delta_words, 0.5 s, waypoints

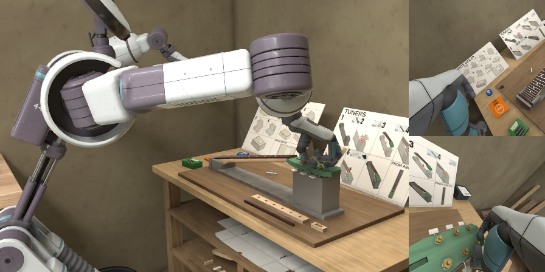R 338 398 1221, 7 100 -4, 92 -8 -39, 6, tips 24 40 133, 26 77 135, 9 55 91. L -82 215 1882, 1 100 0, -94 0 -35, 42, tips 22 -16 147, 21 -101 148, 9 -55 93. Base. Camera 566, -1 23 97, 100 4 0

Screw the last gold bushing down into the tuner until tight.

R right 3 near 1 ccw 46 open 1t500500500i500500500m500500501 L up 1 near 1t499499500i500500500m500500499 B500500500
